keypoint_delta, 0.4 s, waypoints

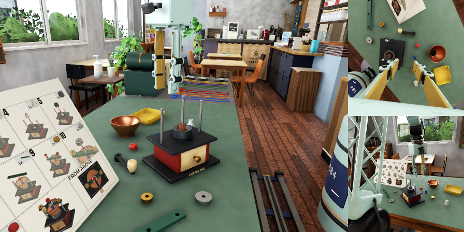R -19 148 710, -2 100 1, -61 -2 79, 58. Camera 380, 1 34 94, 100 -2 0

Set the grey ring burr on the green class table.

R544451435512498484493501509
